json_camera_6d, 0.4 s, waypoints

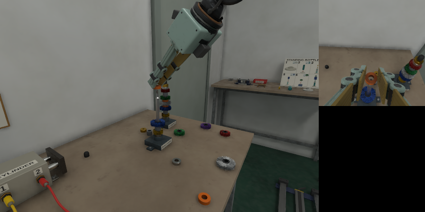R -5 -92 599, -50 54 68, 69 -23 69, 28. Camera 351, -2 -95 -30
{"arm": {"position": [-0.005, -0.092, 0.599], "rotation": [-0.525, -0.813, 0.253, 0.688, -0.230, 0.689], "gripper": 0.028}}

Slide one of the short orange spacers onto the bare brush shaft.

{"arm": {"position": [-0.004, -0.034, 0.618], "rotation": [-0.521, -0.814, 0.256, 0.693, -0.229, 0.684], "gripper": 0.001}}
